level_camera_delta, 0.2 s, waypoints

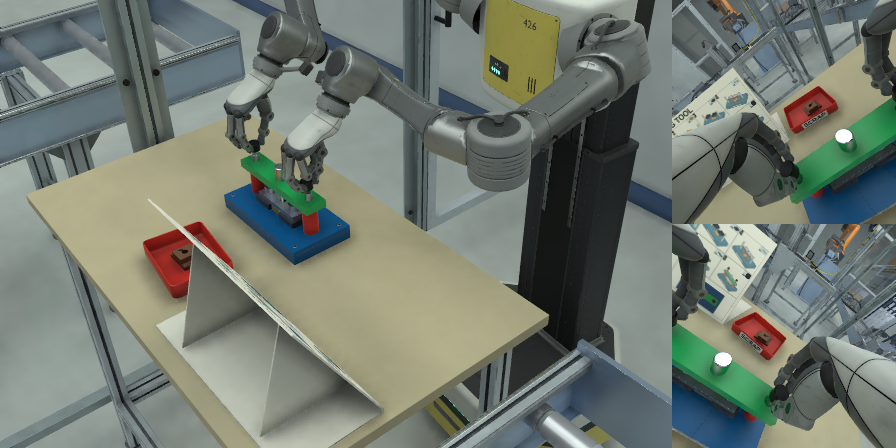R -220 833 1435, 0 100 0, -80 0 -60, 17, tips 16 32 134, 26 66 135, 6 65 135, -11 47 60. L -104 834 1278, 1 100 0, 80 -1 60, 16, tips 16 -32 134, 26 -65 135, 7 -64 136, -11 -46 60. Base. Camera 986, -3 59 81, 100 5 0

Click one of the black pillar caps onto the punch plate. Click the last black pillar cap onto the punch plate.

R500504500500500500485t500520493i498488496m500491496r500499500 L500503499499500500485t502480494i498511497m499510495r500501501 B500500500
